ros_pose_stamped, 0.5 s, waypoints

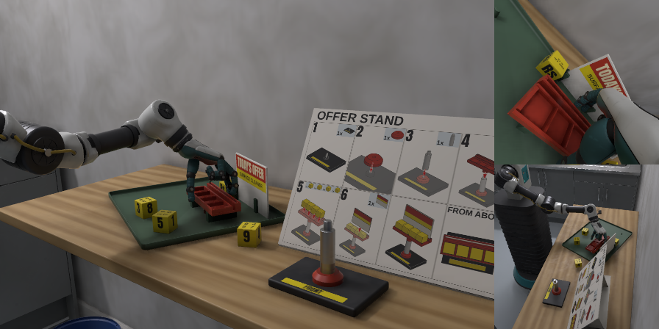R 661 -247 51, -14 -31 -94, 91 -42 0, 88, tips 15 -5 124, 24 98 125, 6 99 126, -10 40 66, -22 39 60. Base. Camera -174 -1105 424, 73 64 -25, 66 -75 -4
pose: {position: {x: 0.6608, y: -0.2472, z: 0.0508}, orientation: {x: 0.830, y: 0.531, z: -0.146, w: 0.093}}
gripper: {position: 0.0885}
thumb: {thumb_x: 0.0147, thumb_y: -0.0050, thumb_z: 0.1241}
index: {index_x: 0.0236, index_y: 0.0982, index_z: 0.1254}
middle: {middle_x: 0.0062, middle_y: 0.0986, middle_z: 0.1255}
ring: {ring_x: -0.0096, ring_y: 0.0402, ring_z: 0.0657}
little: {little_x: -0.0215, little_y: 0.0394, little_z: 0.0597}
base: {forward: 0.0000, left: 0.0000, turn_left: 0.000}

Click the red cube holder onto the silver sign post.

pose: {position: {x: 0.6608, y: -0.2472, z: 0.0428}, orientation: {x: 0.833, y: 0.526, z: -0.144, w: 0.094}}
gripper: {position: 0.0812}
thumb: {thumb_x: 0.0147, thumb_y: 0.0010, thumb_z: 0.1240}
index: {index_x: 0.0236, index_y: 0.0932, index_z: 0.1254}
middle: {middle_x: 0.0062, middle_y: 0.0936, middle_z: 0.1255}
ring: {ring_x: -0.0097, ring_y: 0.0402, ring_z: 0.0655}
little: {little_x: -0.0216, little_y: 0.0395, little_z: 0.0595}
base: {forward: 0.0003, left: 0.0007, turn_left: 0.000}
